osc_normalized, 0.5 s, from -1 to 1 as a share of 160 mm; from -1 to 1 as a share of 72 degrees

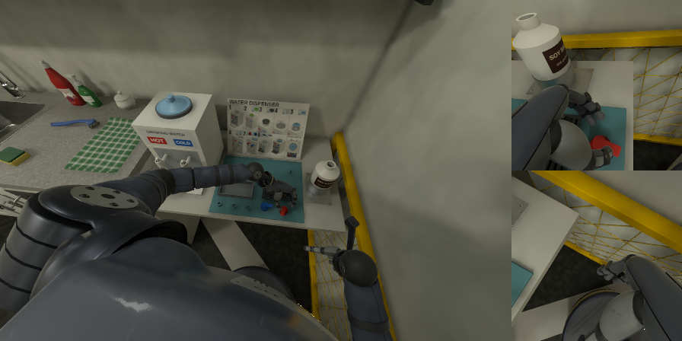R 326 -104 121, 6 58 -81, 36 -77 -53, 96, tips 15 -12 123, 21 106 124, 4 106 125, -13 107 122, -28 104 102. L 447 66 83, -31 -35 -89, -76 65 1, 36, tips 15 -21 124, 24 -72 126, 7 -72 126, -10 -41 64, -21 -38 57. Base. Head 28 54. Camera 115 34 764, 52 28 -81, 47 -88 0

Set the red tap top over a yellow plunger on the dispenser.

[0.000, 0.000, 0.000, 0.000, 0.000, 0.000, -1.00, 0.000, 0.000, 0.000, 0.000, 0.000, 0.000, 0.000, 0.000, 0.000, 0.000, 0.000, 0.000, 0.000, 0.000, 0.000, -0.061, 0.004, 0.089, -0.002, -0.006, 0.523, 0.24, 0.000, 0.000, 0.000, 0.000, 0.000, 0.000, 0.000, 0.000, 0.000, 0.001, 0.003, 0.010, -0.001, -0.002, 0.006, 0.000, 0.000, 0.000, 0.000, 0.000]
